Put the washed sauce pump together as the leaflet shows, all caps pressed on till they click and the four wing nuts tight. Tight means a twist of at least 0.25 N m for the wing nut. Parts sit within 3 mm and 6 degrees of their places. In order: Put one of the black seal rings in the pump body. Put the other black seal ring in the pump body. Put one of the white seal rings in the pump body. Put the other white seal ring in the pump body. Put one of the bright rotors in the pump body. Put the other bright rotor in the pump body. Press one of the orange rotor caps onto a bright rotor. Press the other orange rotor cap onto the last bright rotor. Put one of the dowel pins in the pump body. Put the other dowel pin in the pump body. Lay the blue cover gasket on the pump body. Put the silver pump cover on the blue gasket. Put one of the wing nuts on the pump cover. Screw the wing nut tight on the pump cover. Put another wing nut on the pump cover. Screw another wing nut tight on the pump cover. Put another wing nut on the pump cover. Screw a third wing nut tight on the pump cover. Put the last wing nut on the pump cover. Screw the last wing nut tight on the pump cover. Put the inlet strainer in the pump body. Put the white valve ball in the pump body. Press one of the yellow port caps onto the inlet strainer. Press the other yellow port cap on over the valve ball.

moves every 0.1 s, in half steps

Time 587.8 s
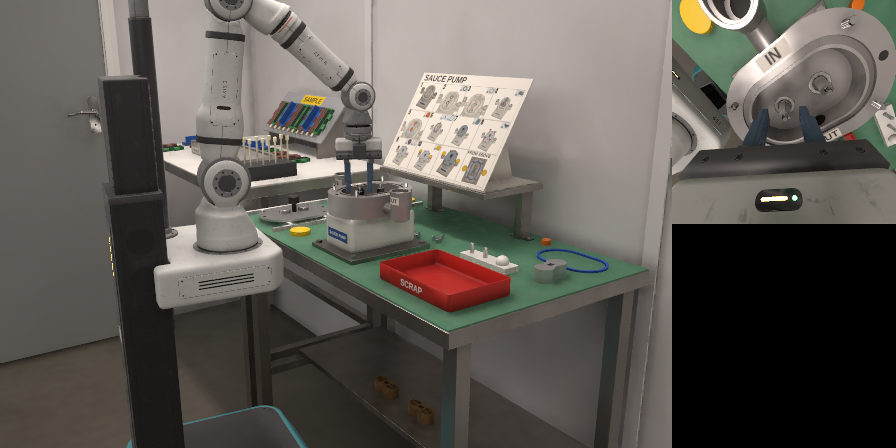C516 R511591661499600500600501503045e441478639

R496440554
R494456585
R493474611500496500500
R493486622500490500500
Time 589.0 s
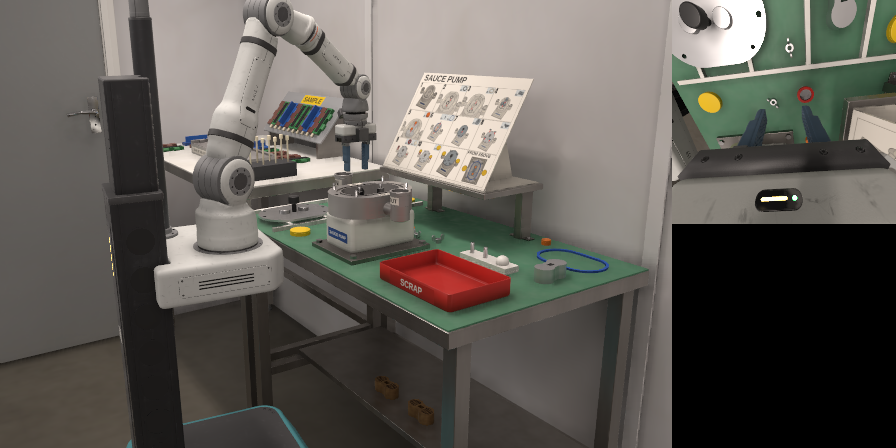C516 R511595731499600499585501553048e459486668

R513562614502480499500
R513562612502490499500
R515564612
R514564610
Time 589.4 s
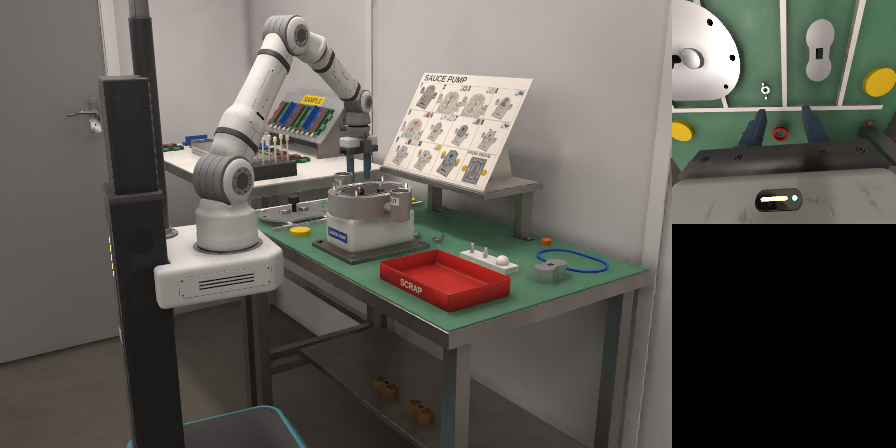C516 R514607754499600499581501559048e468498687

R513564606
R512560598
R508548576
R505536549
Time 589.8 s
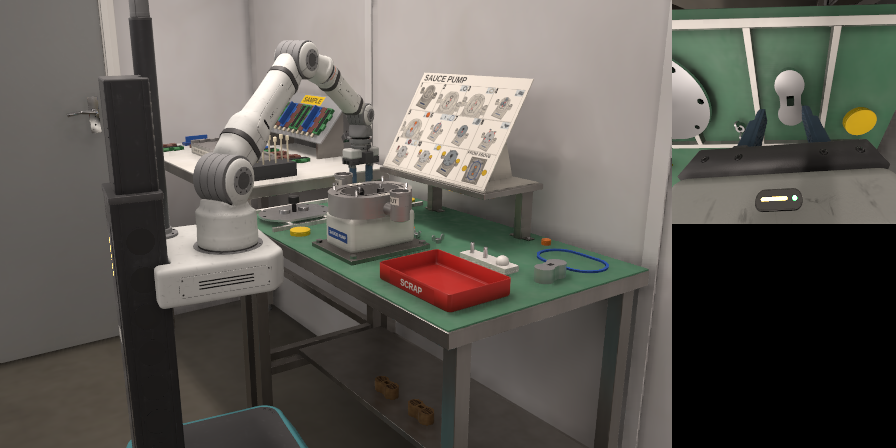C516 R516618772499600499581501559048e473513702

R504520524
R503508508
hold
hold
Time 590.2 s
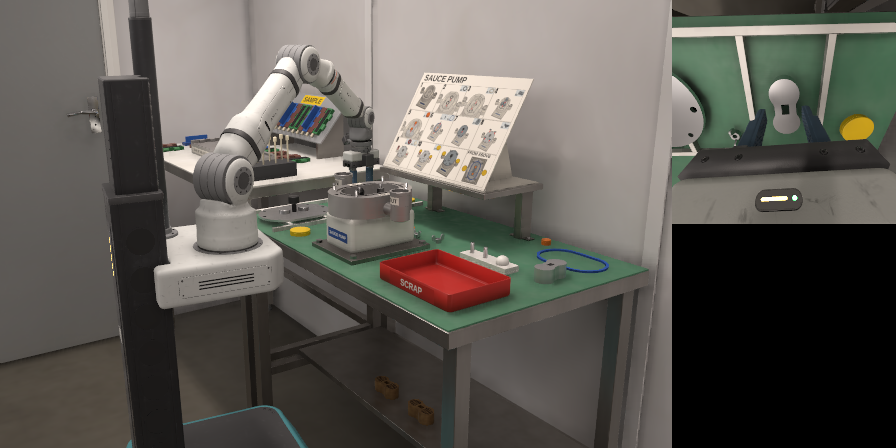C516 R516620774500600499581501559048e474517705

R503520501
R503538501
R503540501
R501528502500500500476
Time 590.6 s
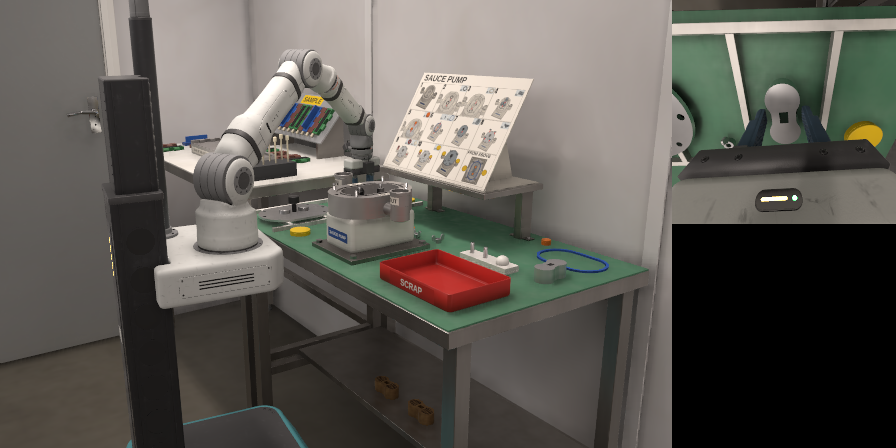C516 R517627774500600499581501559048e475519706

R500514500
hold
hold
R500498500
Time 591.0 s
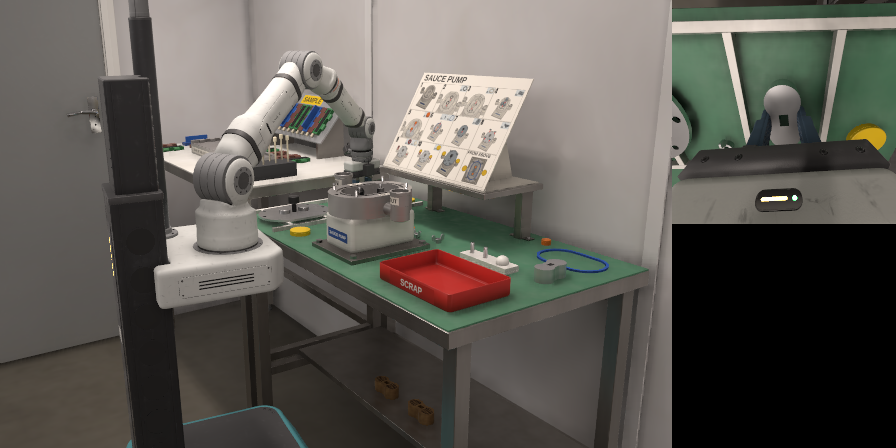C516 R517628774499600499581501559033e476520707

hold
R500496500
R499480492
R496458476
R488430449500502500500
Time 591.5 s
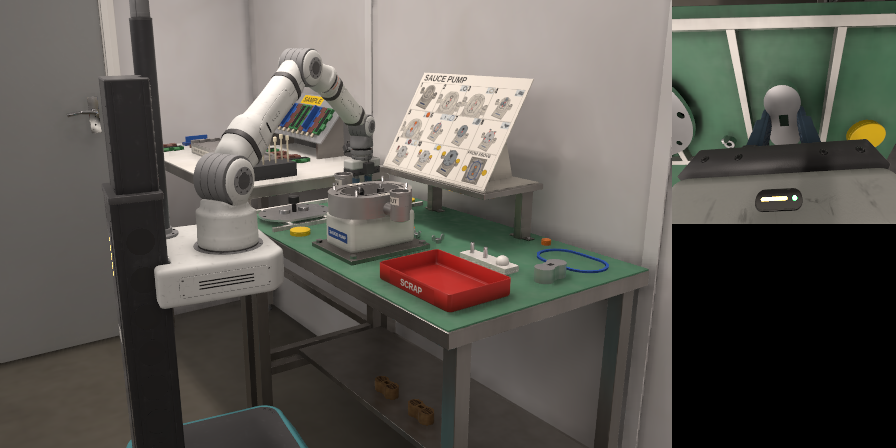C516 R517625772499600499581501559032e475517705

R481410424
R478404408500502500500
R479404401500502500500
R484410395500502500500
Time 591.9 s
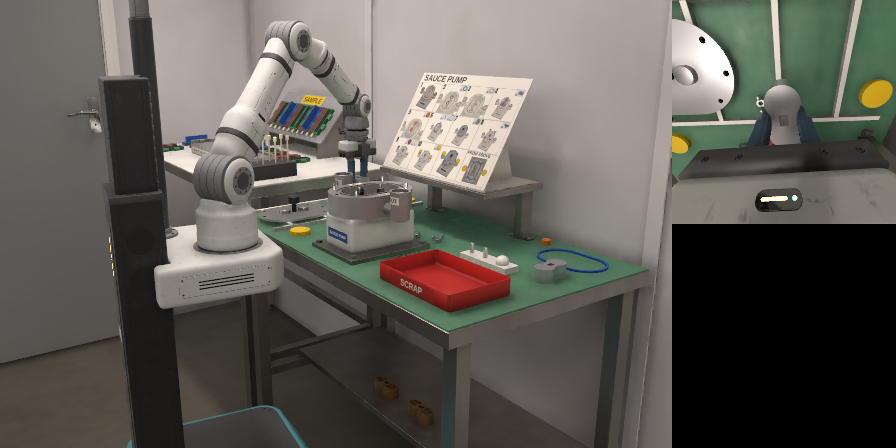C516 R513607755500600500582501557032e468500689

R488418390500502500500
R498430382500502500500
R507442376
R512448374498504501500
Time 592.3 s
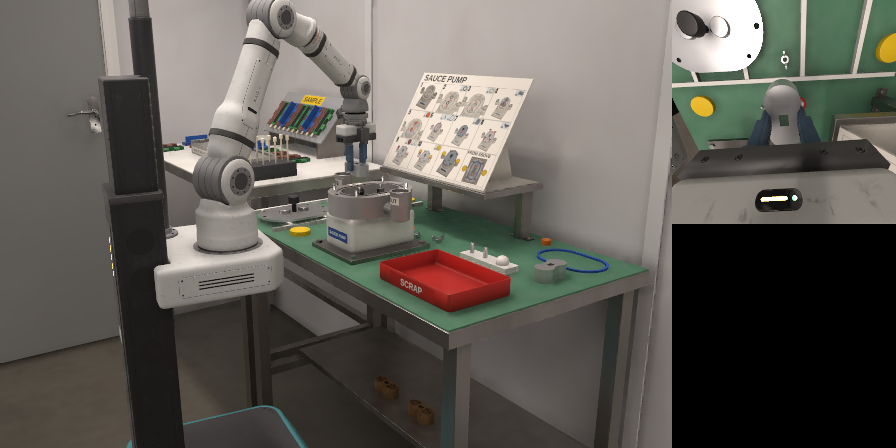C516 R512593730500600500583500556032e460487669

R510450373
R503448373
R496448372500502500500
R494458370
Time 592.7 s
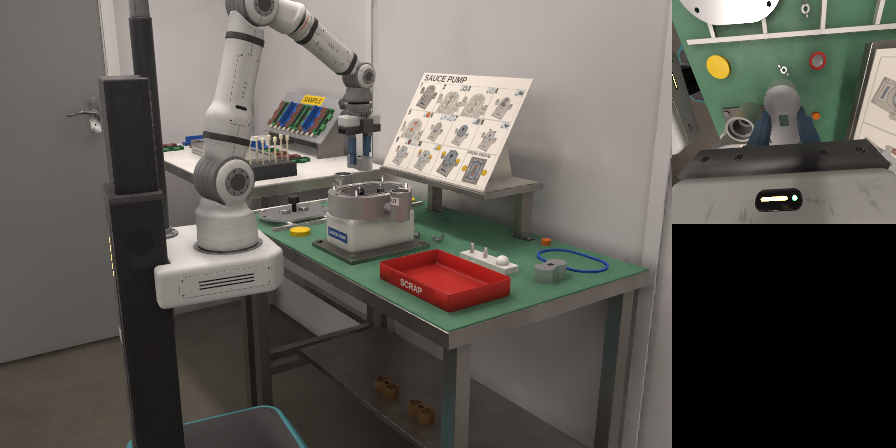C516 R513583704499600500584500554032e450480651

R494472366500502500500
R496488365498502501500
R497498367497502499500
R497508378
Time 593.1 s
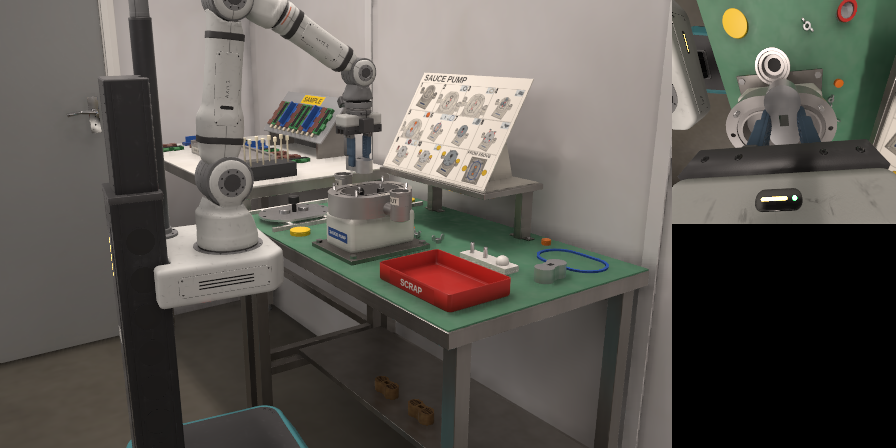C516 R512581676499600501585500553032e439478640

R498514393
R500520428
R499520462
R500512487
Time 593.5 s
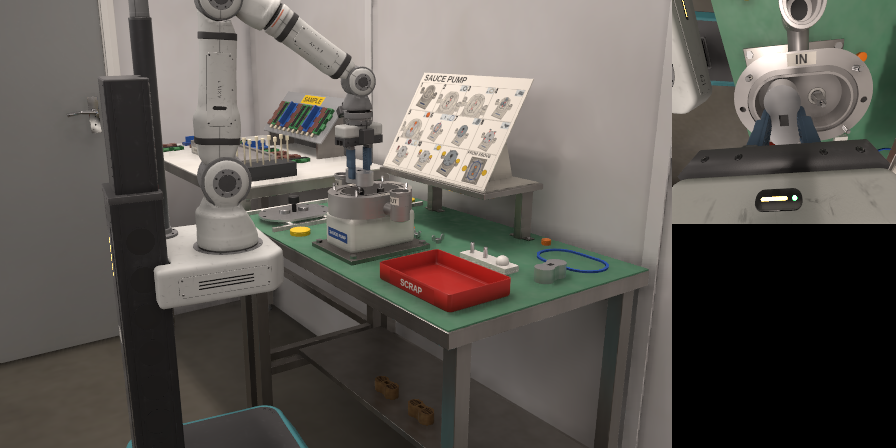C516 R511585660499600500585500553032e436477638

R501500496
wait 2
R500496500
hold
R500498500500502500500
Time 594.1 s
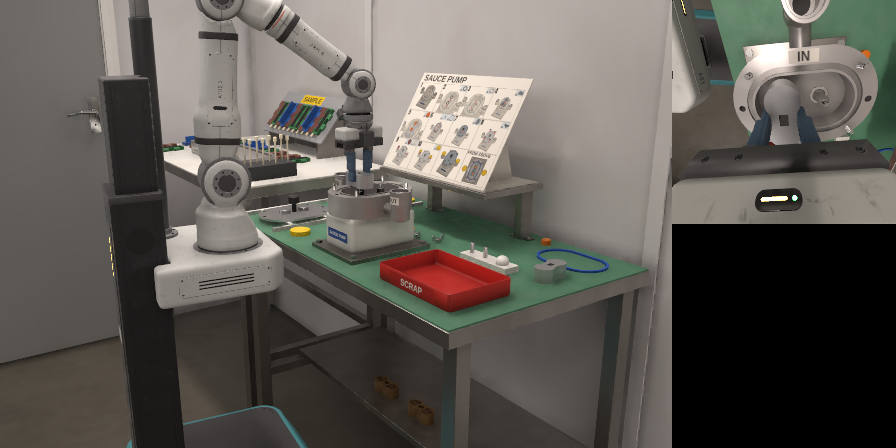C516 R512586660500600500585500553032e436477638

R500502500
R500506500
R499508498
R499508498
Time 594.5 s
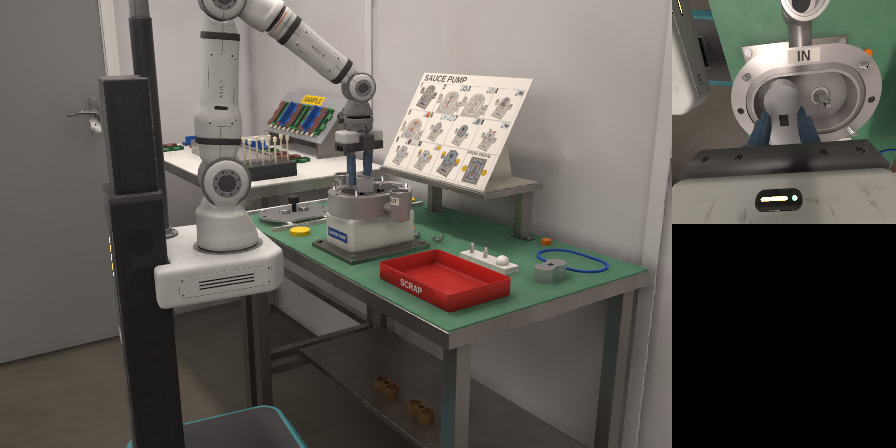C516 R512588660500600500585500552032e437478638

R498506501
R498506501
R500506500
R500506500
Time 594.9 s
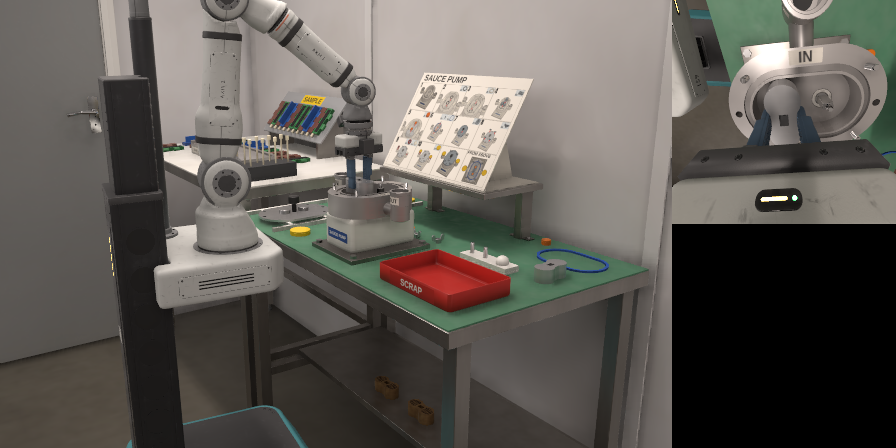C516 R512591660499600500585500552032e439478639

R500508500
R500508500
R499506498
R499506498
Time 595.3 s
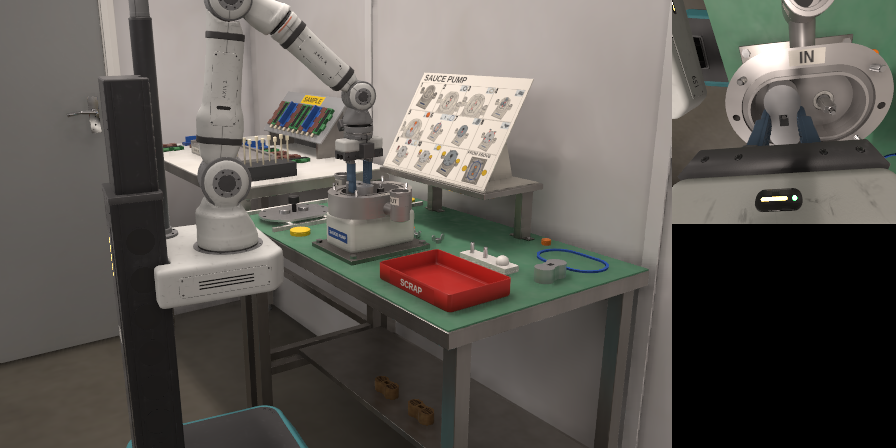C516 R511593660499600500585500552032e440478639

R500506500
R500508500
R500508500
R499506498
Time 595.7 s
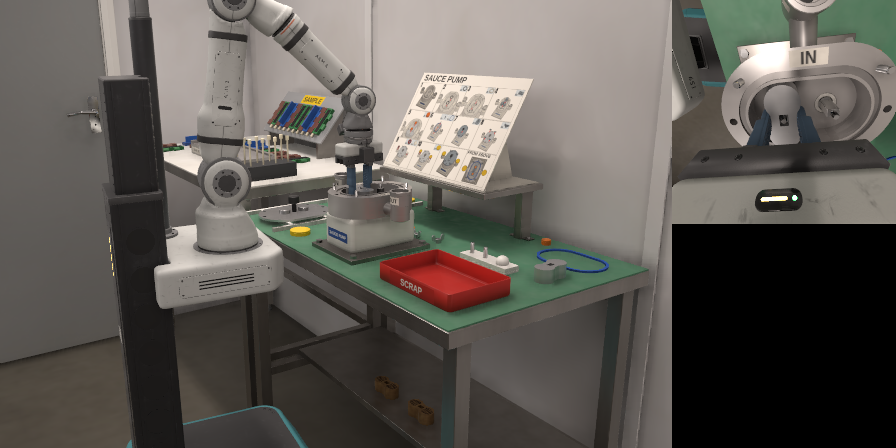C516 R512596660500600500585500552032e442478640

R499506498
R500506500
R500506500
hold
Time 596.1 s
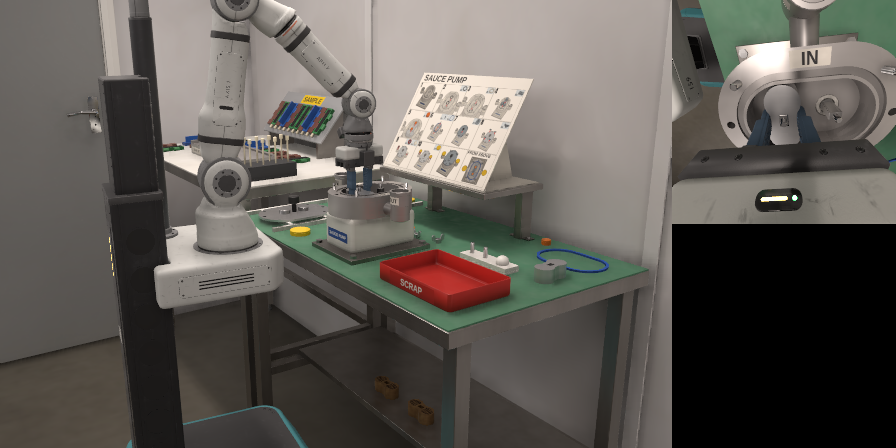C516 R512598660499600500585501552032e444478640

R499498498500500500500
hold
hold
R500496500
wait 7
R500500500500500500510
R500500500500500500509
hold
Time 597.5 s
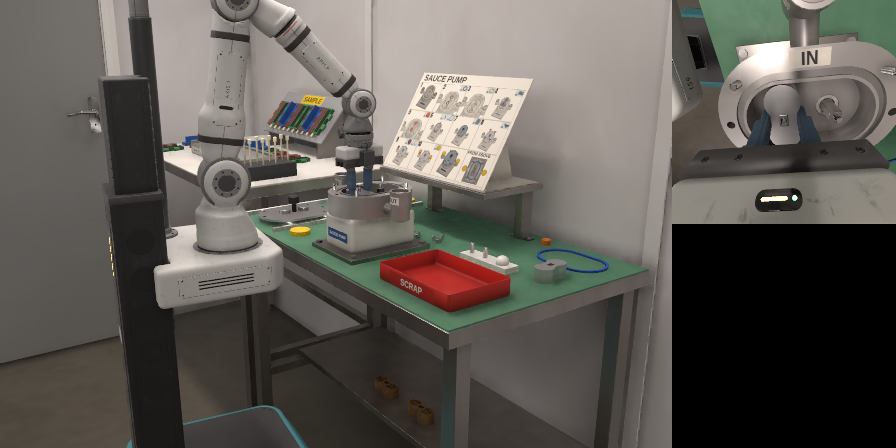C516 R512598660499600500585501552038e444478640

hold
hold
hold
R499480498
R501460497500500500506
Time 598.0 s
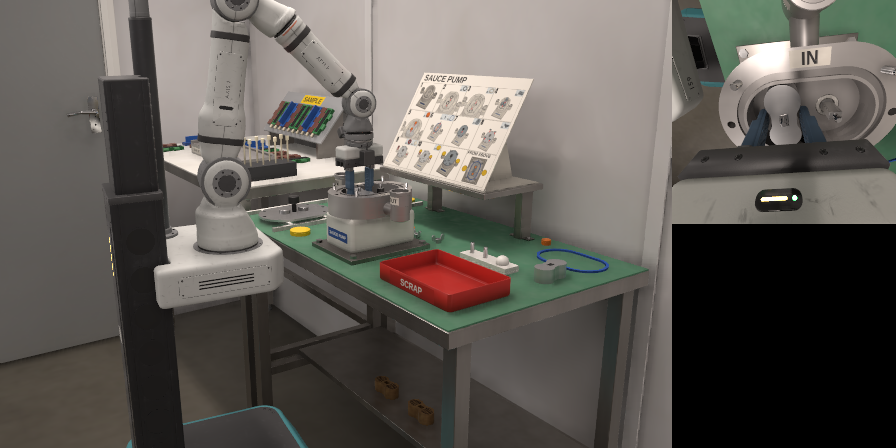C516 R512596660499600500585501552041e443478640

R510446492
R527444486500502500500
R559452470500512500500
R586466456500524500500
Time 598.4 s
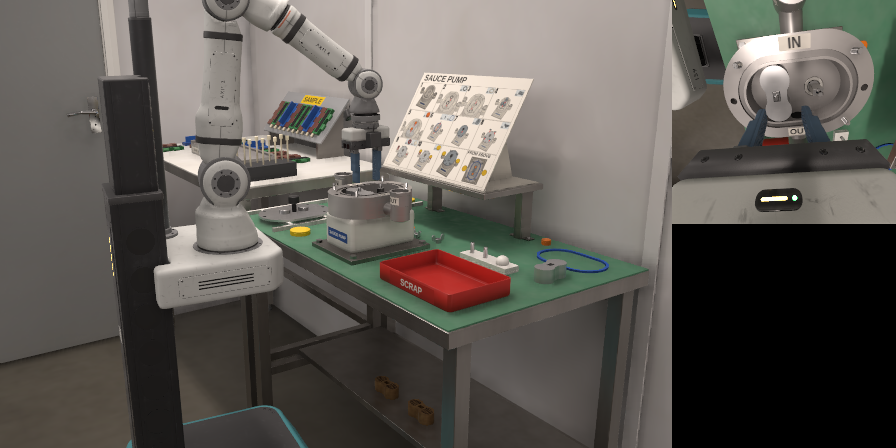C516 R518585657500600500587500549047e441478639

R604480448501538502500
R611488443498548501500
R613498441498556501500
R612510439500562500500
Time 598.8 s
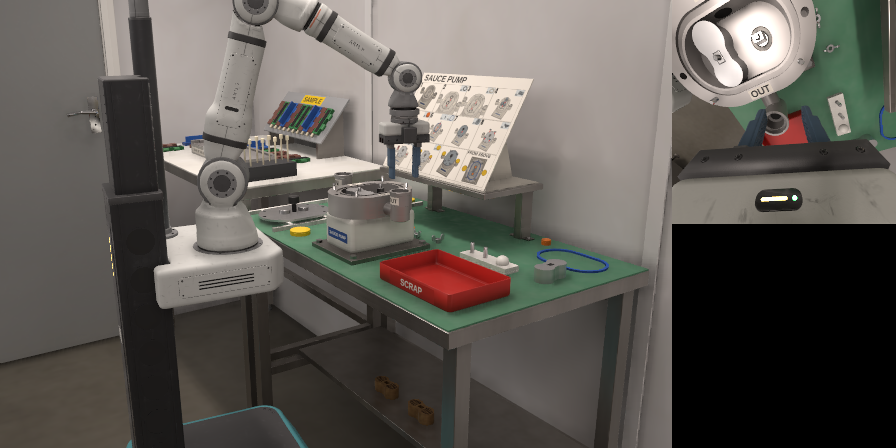C516 R541582645499600500598501519047e459481639

R607528438499566498500
R601542438497568499500
R597552440497568499500
R600556441499566498500
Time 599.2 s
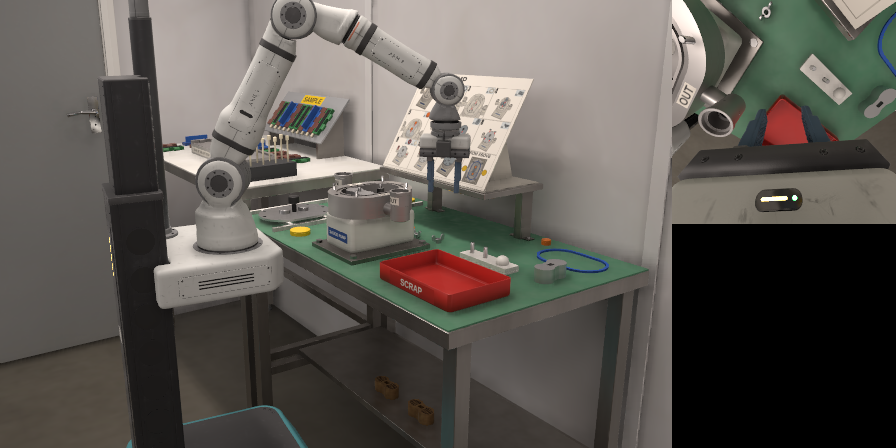C516 R562590632498600500595502470047e480489635

R600558441499562498500
R601556443499558498500
R599556445499552498500
R599556445499542498500
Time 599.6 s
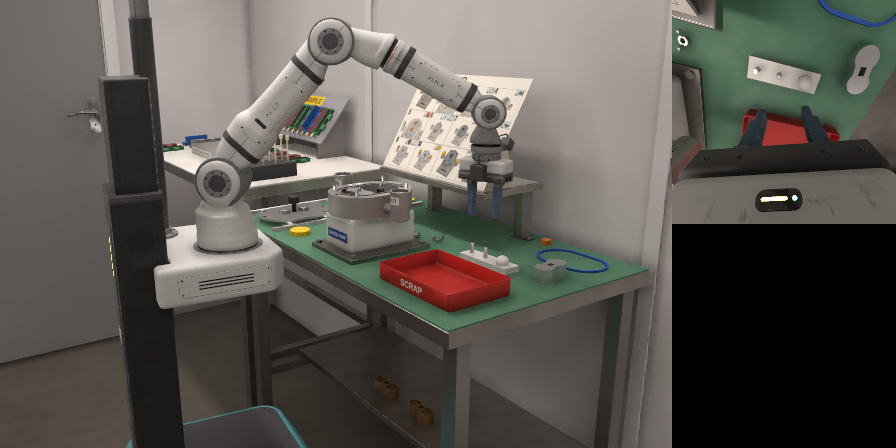C516 R583602620498600501575502434047e500504629

R601556445499526498500
R602556446499514498500
R596556448
R589554453
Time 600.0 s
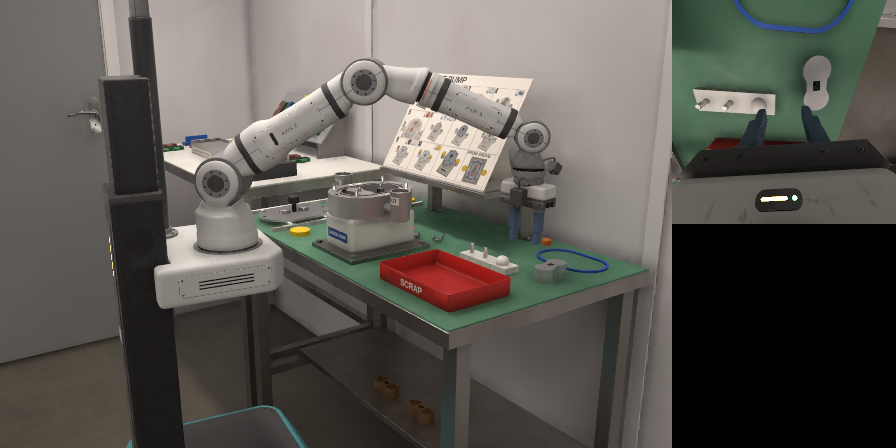C516 R604613608498600501565501424047e517526623

R568544465
R547532477
R524516489
hold
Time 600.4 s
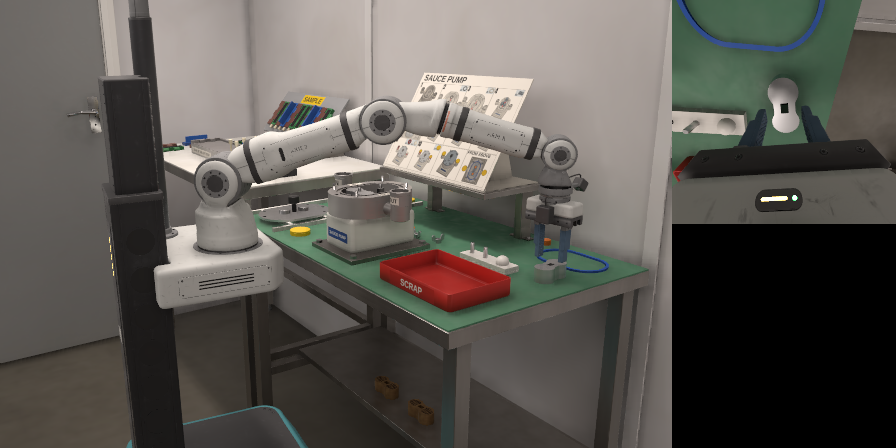C516 R615620603499600500566501424047e525544619

hold
hold
hold
R500518500
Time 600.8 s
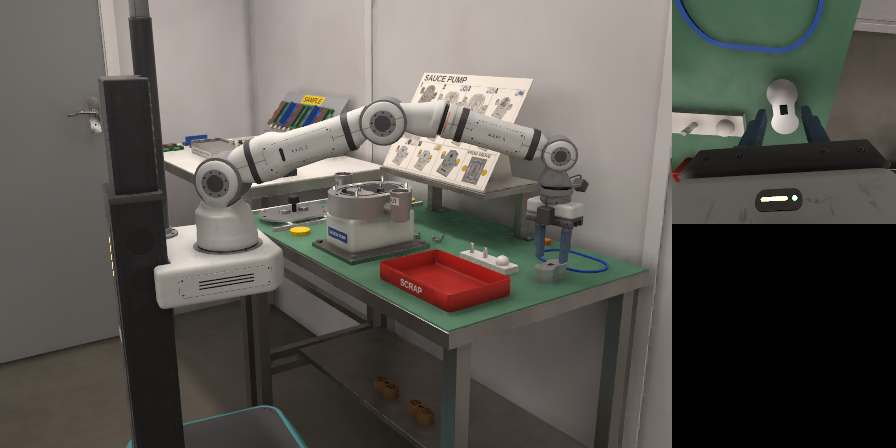C516 R615621603499600500566501425047e525544619

R500536500
R500540500
R500528500500500500477
R498512501
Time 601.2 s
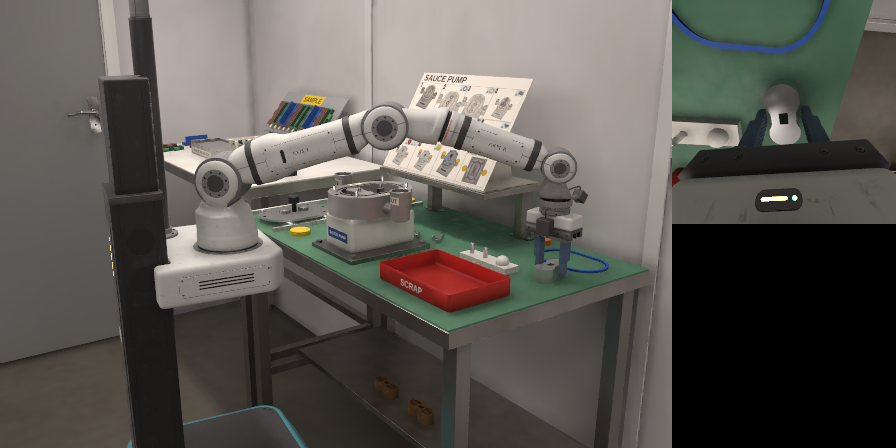C516 R615627603499600500566501425045e526547619

hold
hold
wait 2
R498496501
R494484506
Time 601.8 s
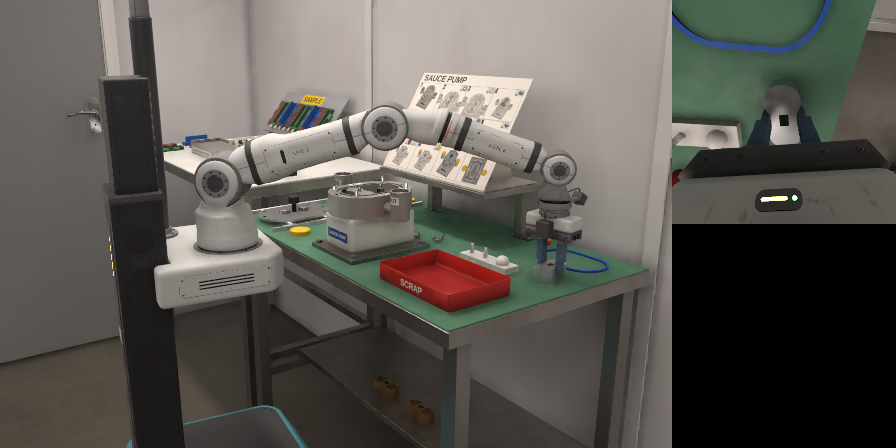C516 R615628603499600500566501425032e526546619

R482468515
R458448532
R434432547
R417426559
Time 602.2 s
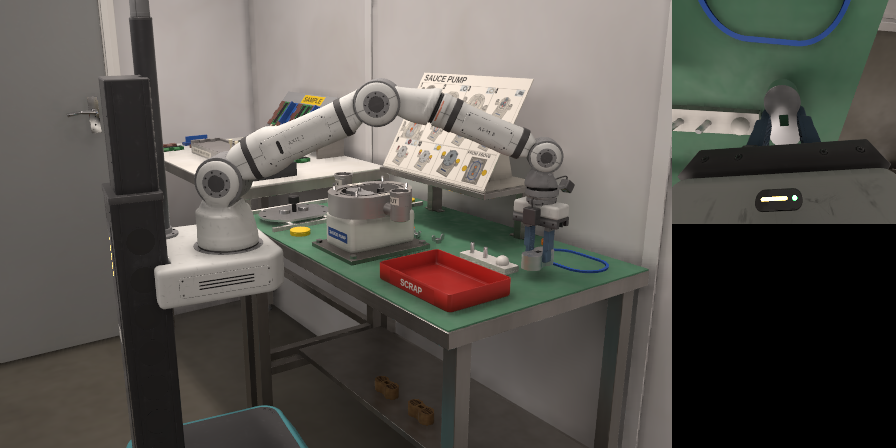C516 R607620609499600500566501424032e520530623

R411428566
R408430569
R408430569
R409432571501502502500
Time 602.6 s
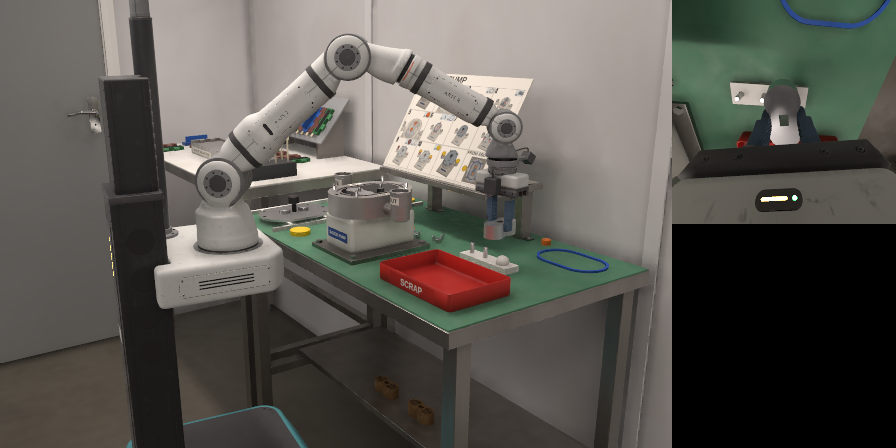C516 R588606623500600500566500424032e504508630

R411434572501506502500
R411436572500508500500
R410438575500510500500
R410440575501512502500
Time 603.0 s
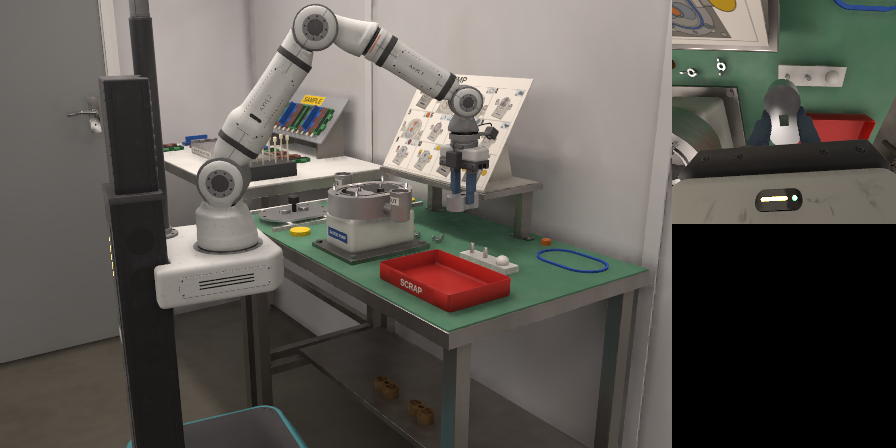C516 R569594638500600500561500421032e486493637

R411442577501512502500
R406446576501510502500
R401450574500510500500
R398458571500508500500
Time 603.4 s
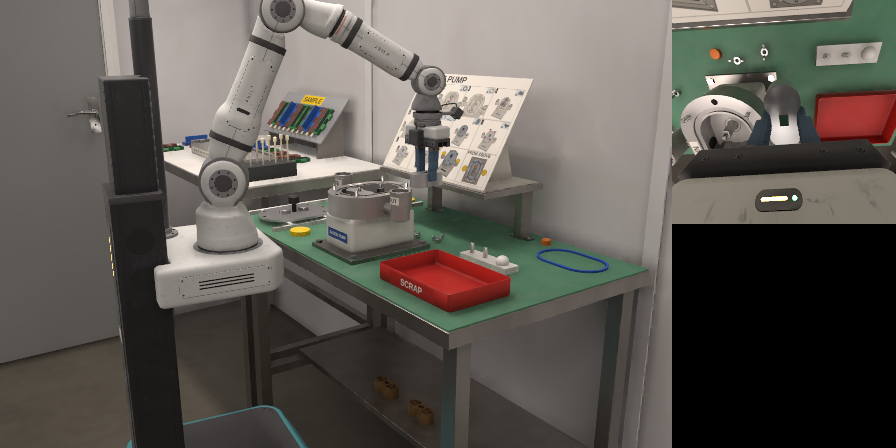C516 R549584654499600500555500416032e467484642

R398466566
R402488559501502502500
R413510548
R441524532
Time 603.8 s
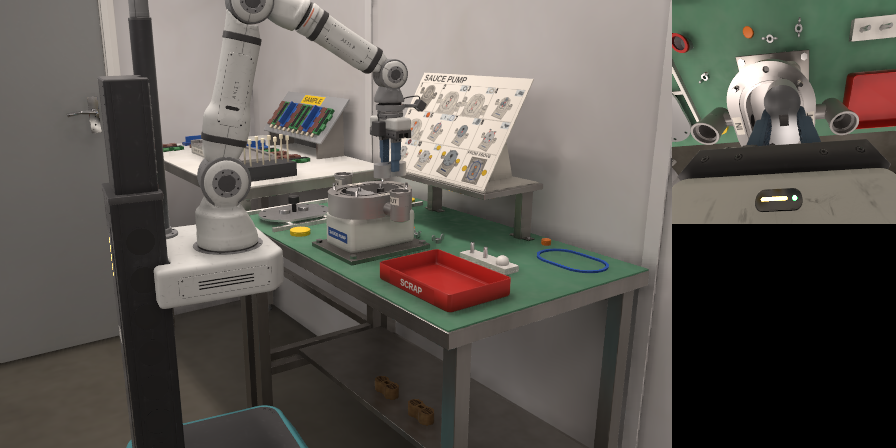C516 R529582666499600499553500415032e451479642

R472524516
R491514505
hold
hold
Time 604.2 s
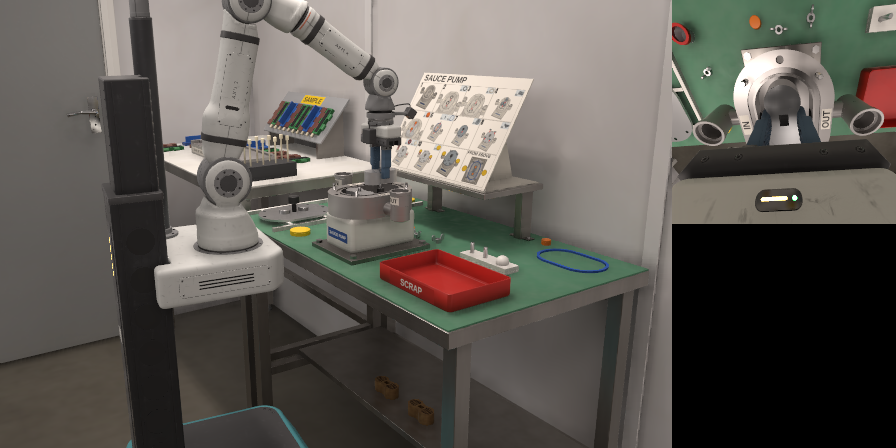C516 R525586668499600500553500415032e450479643

hold
R500496500
R500498500
hold
R499502498
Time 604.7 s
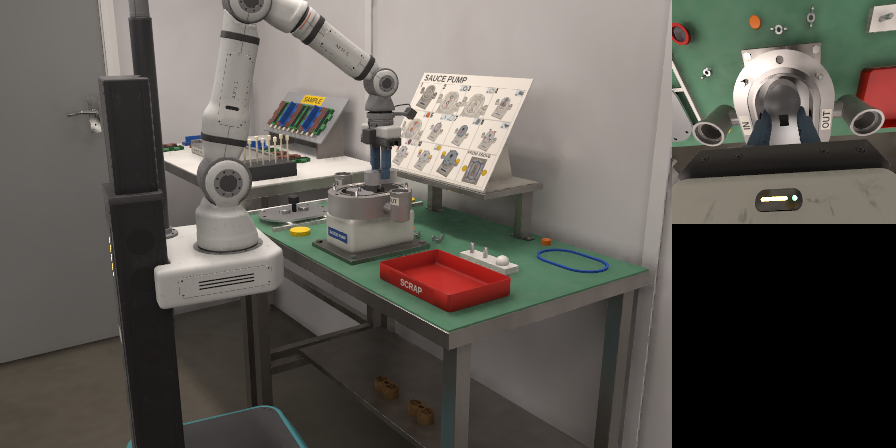C516 R525586668499600500553500415032e450479643

R499506498
R500508500
R500506500
R498506501
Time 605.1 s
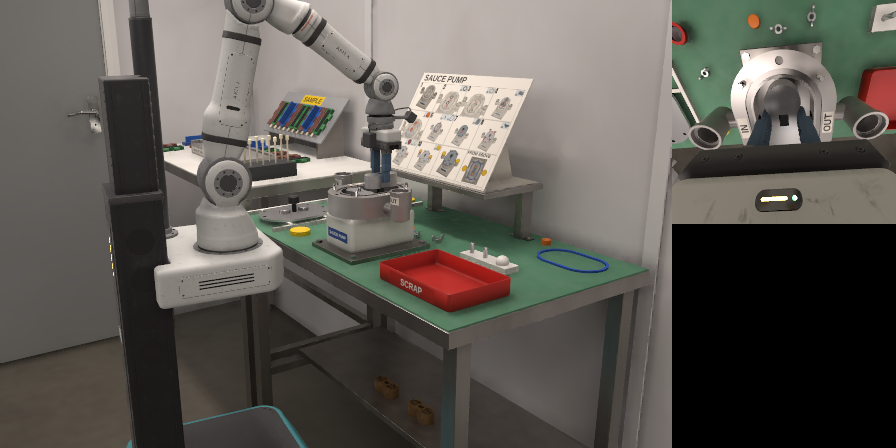C516 R525589668499600500553500415032e451479643

R498506501
R500506500500502500500
R500506500
R499508498
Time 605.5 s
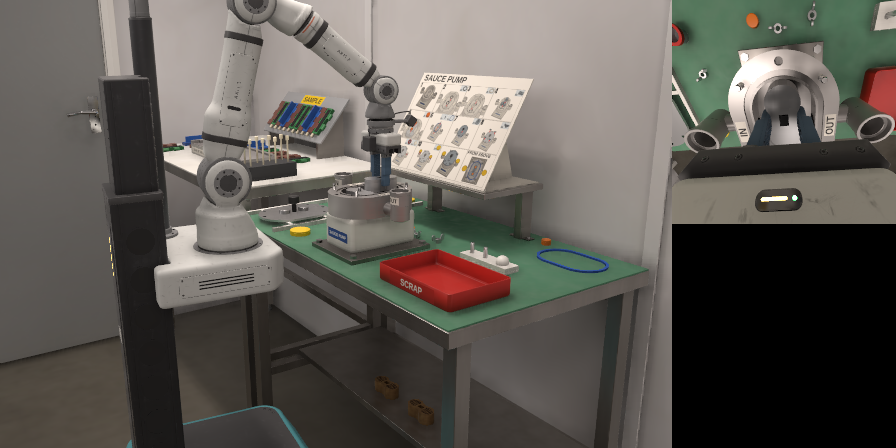C516 R525591668499600500552500415032e453480644

R498508501
R498506501
R500506500
R499506498
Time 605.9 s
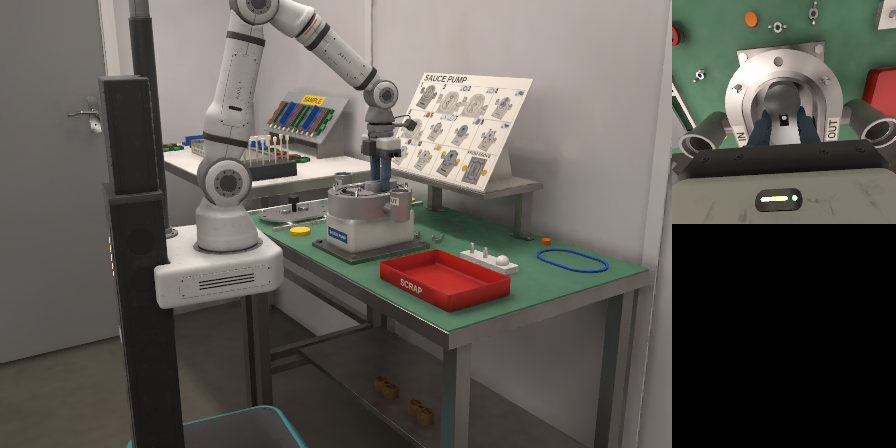C516 R525594668499600499552500415032e454480644

R499506498
R498506501
R498508501
R500508500
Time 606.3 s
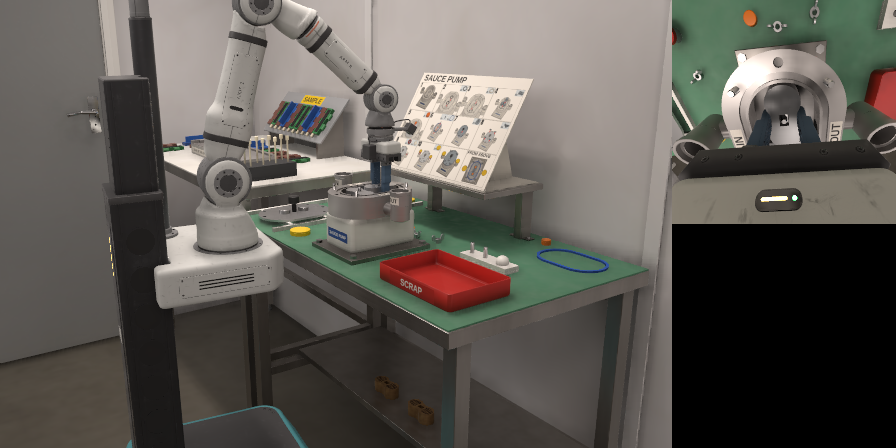C516 R525596668499600500552500415032e456480645

R499506498
R497504499
hold
hold
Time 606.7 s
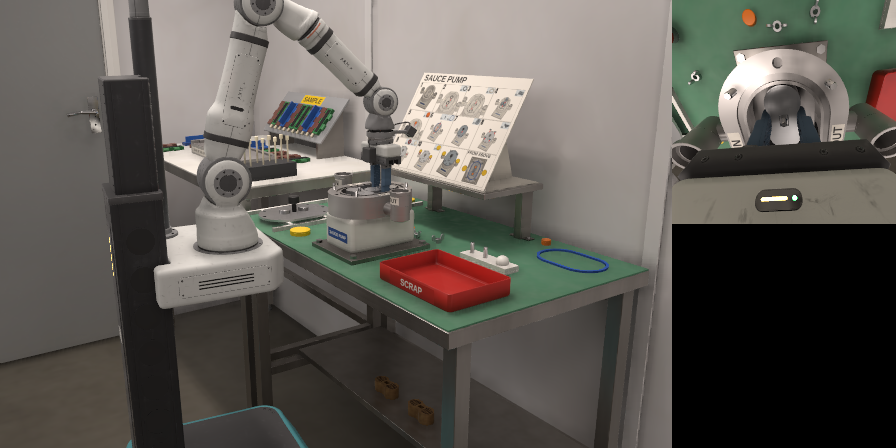C516 R525598668499600500552500415032e456481645

R500496500500500500500
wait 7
R500500500500500500510
R500500500500500500509
hold
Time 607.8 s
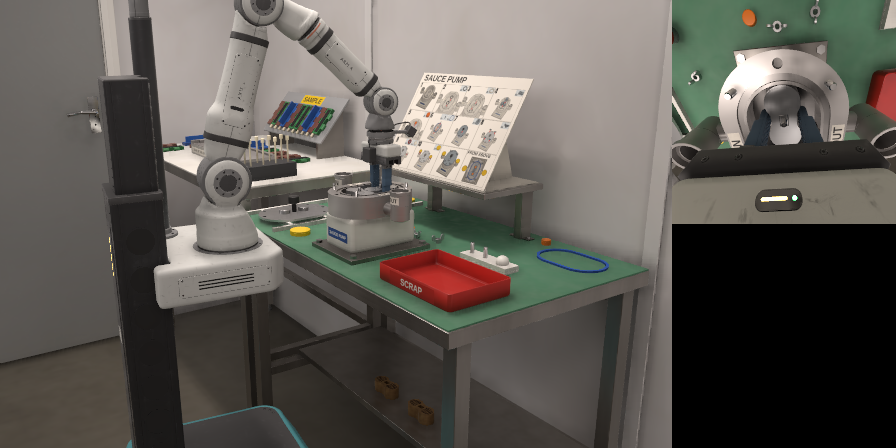C516 R525598668499600500552500415041e457481645

hold
hold
hold
R497480499
R499458498500502500497
